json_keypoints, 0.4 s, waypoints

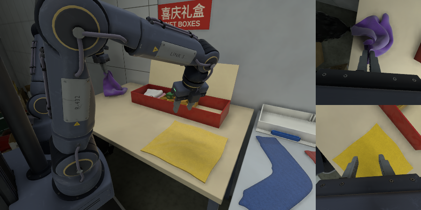R 429 -292 160, 17 38 -91, 91 -41 0, 48. L 502 450 165, 18 0 -98, 31 -95 6, 5. Base. Camera -6 -614 433, 62 65 -44, 72 -70 -3
{"right": {"points": [408.0, -338.0, 268.9, 397.9, -277.9, 160.1, 459.8, -306.0, 160.1]}, "left": {"points": [480.8, 450.3, 283.3, 506.1, 438.1, 166.0, 498.4, 461.8, 164.5]}, "base": [0.0, 0.0, 0.000]}

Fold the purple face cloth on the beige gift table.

{"right": {"points": [408.2, -338.0, 268.8, 398.1, -277.8, 160.0, 460.0, -305.8, 160.0]}, "left": {"points": [468.1, 443.2, 309.9, 503.3, 436.7, 194.7, 490.7, 456.0, 192.1]}, "base": [0.0, 0.1, 0.000]}
